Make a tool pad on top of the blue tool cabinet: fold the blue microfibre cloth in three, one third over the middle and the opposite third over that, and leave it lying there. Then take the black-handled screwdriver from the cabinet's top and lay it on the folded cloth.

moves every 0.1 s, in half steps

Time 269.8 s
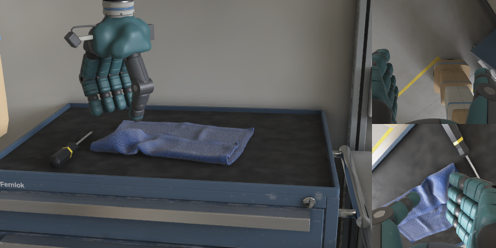C518 R465574507499600500432499573054t500459680i543539684m514539684r486539684l457539684e526500449 L266576468499600500583500556157t500597680i543407683m514407683r486407683l457407683e305523394

R496494494501426498500
R495494496501426498500
R495496496501426498500
R497496497500426500500
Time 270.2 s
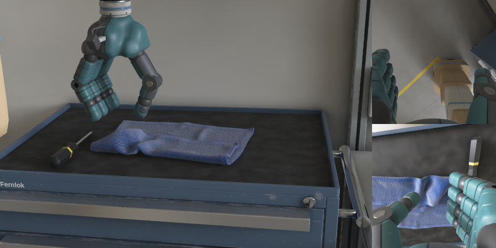C518 R464574507500600500403500525054t500459680i543539684m514539684r486539684l457539684e525502449 L266576468499600500583500556157t500597680i543407683m514407683r486407683l457407683e305523394

R497496497500426500500
R497496497503426499500
R496496494503426499500
R496496494501426498500
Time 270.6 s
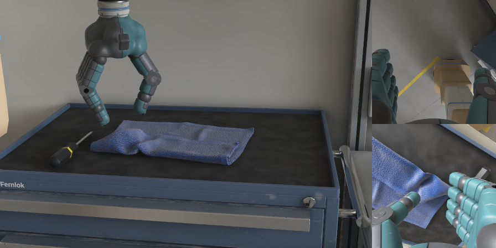C518 R463574507499600500403500475054t500459680i543539684m514539684r486539684l457539684e525503449 L266576468499600500583500556157t500597680i543407683m514407683r486407683l457407683e305523394

R495498496500426500500
R495498496500428500500
R495498496501428498500
R495496496501426498500
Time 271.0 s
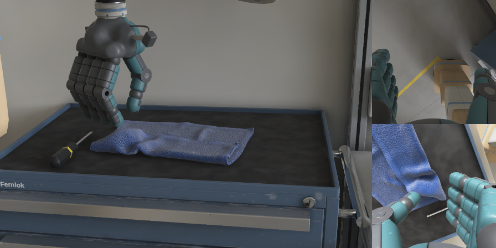C518 R462575507500600500437500422054t500459680i543539684m514539684r486539684l457539684e524506450 L266576468499600500583500556157t500597680i543407683m514407683r486407683l457407683e305523394

R495496496500430500500
R497496497502438501500
R497498497502450501500
R499496496500464500500
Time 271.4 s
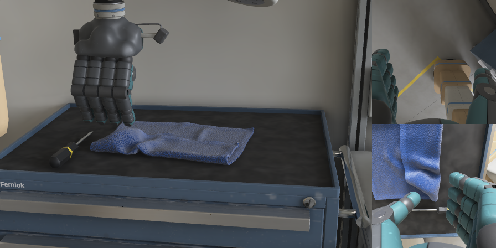C518 R461575507499600500476500403054t500459680i543539684m514539684r486539684l457539684e523507450 L266576468499600500583500556157t500597680i543407683m514407683r486407683l457407683e305523394

R499496496500482500500
hold
hold
hold
R494512504501498498500t500501500i500498500m500498500r500498500l500498500
